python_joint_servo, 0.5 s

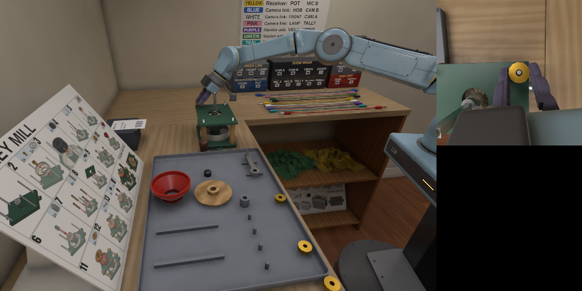R joints 22 72 19 36 -3 52 -63, 855 -167 120, 57 24 -78, 38 -92 0, 26. Torso joints 581. Camera 710 713 451, 8 -86 -50, -100 -9 0
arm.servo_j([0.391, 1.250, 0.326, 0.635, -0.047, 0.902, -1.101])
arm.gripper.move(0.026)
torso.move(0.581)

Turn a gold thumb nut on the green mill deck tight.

arm.servo_j([0.201, 1.144, -0.054, 0.844, 0.087, 0.572, -0.419])
arm.gripper.move(0.022)
torso.move(0.582)
